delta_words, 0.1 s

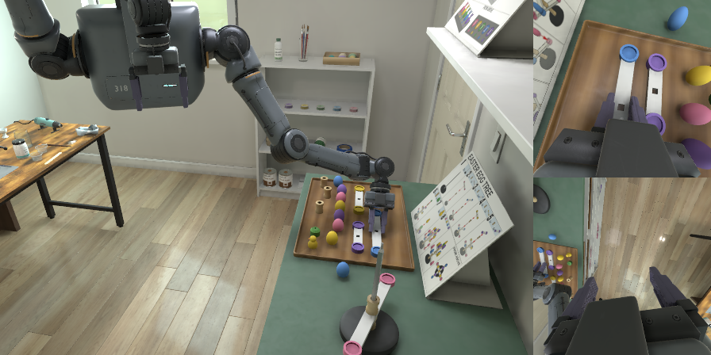R -248 294 907, 0 100 0, -99 0 -17, 94. L 355 793 1082, -14 77 -63, -98 -1 21, 28. Base. Camera 816, -1 48 88, 100 1 0

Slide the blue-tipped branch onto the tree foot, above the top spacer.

R right 0 L up 4 tipaway 0 close 15 B500500500
